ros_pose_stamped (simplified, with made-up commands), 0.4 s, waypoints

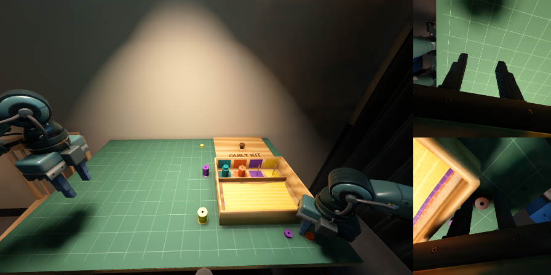R 311 -305 813, 0 0 -100, -57 -82 0, 33. L 373 335 966, -1 0 -100, 100 1 -1, 44. Base. Head -1 31. Camera 119 -1 1260, 86 -1 -52, -2 -100 0
right_pose: {position: {x: 0.3109, y: -0.3051, z: 0.8133}, orientation: {x: 0.955, y: -0.297, z: -0.001, w: 0.002}}
right_gripper: {position: 0.0325}
left_pose: {position: {x: 0.3731, y: 0.3351, z: 0.9660}, orientation: {x: -0.703, y: -0.711, z: 0.002, w: 0.004}}
left_gripper: {position: 0.0443}
base: {forward: 0.0000, left: 0.0000, turn_left: 0.000}
head: {pan: -0.015, tilt: 0.542}

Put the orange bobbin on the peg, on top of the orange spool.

right_pose: {position: {x: 0.3112, y: -0.3053, z: 0.8140}, orientation: {x: 0.955, y: -0.297, z: -0.001, w: 0.001}}
right_gripper: {position: 0.0308}
left_pose: {position: {x: 0.3731, y: 0.3354, z: 0.9660}, orientation: {x: -0.703, y: -0.711, z: 0.006, w: 0.006}}
base: {forward: 0.0000, left: -0.0001, turn_left: 0.000}
